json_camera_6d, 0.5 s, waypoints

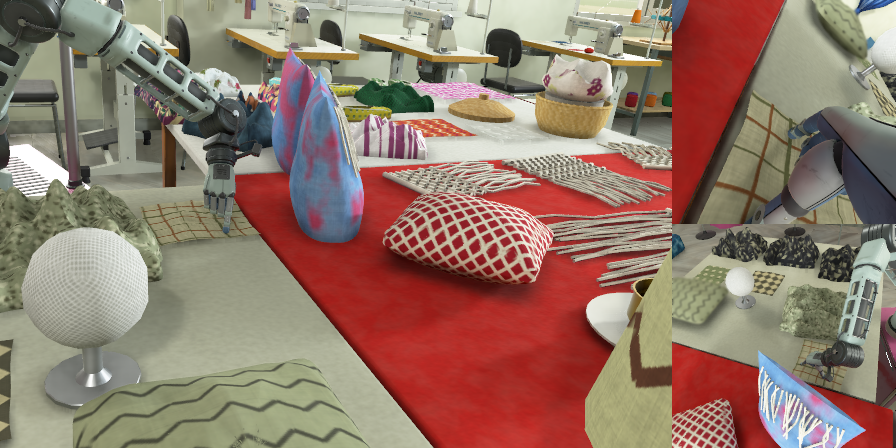R -233 -9 1376, -9 92 38, 15 39 -91, 63, tips 14 -12 103, 13 91 103, 6 36 62, -8 33 55, -18 33 50. Camera 542, 9 -92 -38
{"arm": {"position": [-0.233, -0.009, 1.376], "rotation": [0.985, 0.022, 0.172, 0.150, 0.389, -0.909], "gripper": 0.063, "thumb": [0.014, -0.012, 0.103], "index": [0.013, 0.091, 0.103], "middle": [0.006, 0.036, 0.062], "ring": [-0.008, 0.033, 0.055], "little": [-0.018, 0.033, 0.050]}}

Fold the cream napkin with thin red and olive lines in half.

{"arm": {"position": [-0.234, -0.014, 1.372], "rotation": [0.982, 0.012, 0.189, 0.170, 0.380, -0.909], "gripper": 0.055, "thumb": [0.013, -0.005, 0.105], "index": [0.013, 0.089, 0.104], "middle": [0.005, 0.037, 0.061], "ring": [-0.008, 0.033, 0.055], "little": [-0.018, 0.033, 0.050]}}
